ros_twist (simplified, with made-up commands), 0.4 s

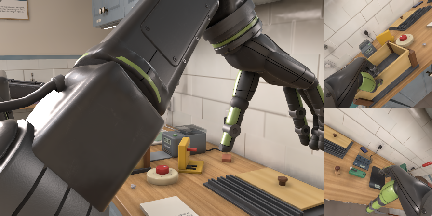R 394 -424 293, -1 0 -100, 97 -26 -1, 96, tips 15 -12 123, 21 106 124, 4 106 125, -13 107 122, -28 104 102. L 378 387 94, 13 -9 -99, -97 19 -15, 0, tips 16 -38 123, 21 -53 125, 3 -51 125, -13 -48 121, -27 -48 108. Base. Camera 91 -719 406, 44 88 -17, 89 -45 -1

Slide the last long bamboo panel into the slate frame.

right_twist: {linear: {x: 0.000, y: 0.000, z: 0.000}, angular: {x: 0.00, y: 0.00, z: 0.00}}
right_gripper: {position: 0.096}
right_thumb: {thumb_x: 0.000, thumb_y: 0.000, thumb_z: 0.000}
right_index: {index_x: 0.000, index_y: 0.000, index_z: 0.000}
right_middle: {middle_x: 0.000, middle_y: 0.000, middle_z: 0.000}
right_ring: {ring_x: 0.000, ring_y: 0.000, ring_z: 0.000}
right_little: {little_x: 0.000, little_y: 0.000, little_z: 0.000}
left_twist: {linear: {x: -0.002, y: -0.002, z: -0.024}, angular: {x: 0.00, y: 0.00, z: 0.00}}
left_gripper: {position: 0.000}
left_thumb: {thumb_x: 0.000, thumb_y: 0.000, thumb_z: 0.000}
left_index: {index_x: 0.000, index_y: 0.000, index_z: 0.000}
left_middle: {middle_x: 0.000, middle_y: 0.000, middle_z: 0.000}
left_ring: {ring_x: 0.000, ring_y: 0.000, ring_z: 0.000}
left_little: {little_x: 0.000, little_y: 0.000, little_z: 0.000}
cmd_vel: {linear: {x: 0.000, y: 0.000}, angular: {z: 0.000}}
